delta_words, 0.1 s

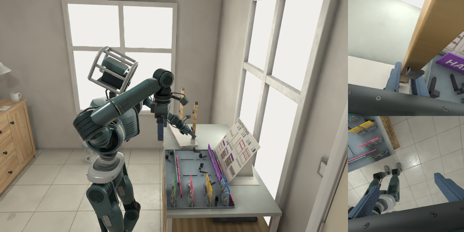R -30 425 869, 1 100 0, -8 0 -100, 110. L 178 841 1653, 73 66 18, 24 -1 -97, 20. Base. Camera 933, 1 38 92, 100 -3 0

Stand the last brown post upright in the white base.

R left 1 near 1 tipaway 0 L left 1 up 12 tipaway 0 close 20 B500500500
